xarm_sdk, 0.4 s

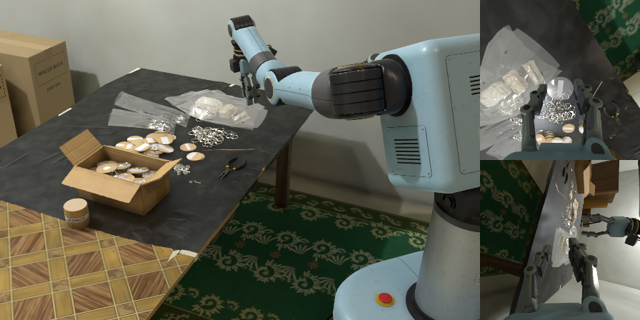R 736 -9 515, 5 93 -36, 5 36 93, 33. L 769 215 532, -2 -12 -99, -100 -3 2, 48. Camera -774 849 1269, 81 -32 -50, -36 -93 1
right.set_servo_cartesian([735.7, -8.6, 514.8, 111.4, -1.7, 176.4])
right.set_gripper_position(271)
left.set_servo_cartesian([769.1, 214.7, 531.8, 178.9, -6.9, -88.4])
left.set_gripper_position(393)

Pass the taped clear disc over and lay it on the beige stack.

right.set_servo_cartesian([766.5, 35.2, 514.7, 95.2, -0.6, 168.2])
right.set_gripper_position(176)
left.set_servo_cartesian([766.5, 125.1, 551.5, 179.0, -5.3, -107.7])
left.set_gripper_position(355)
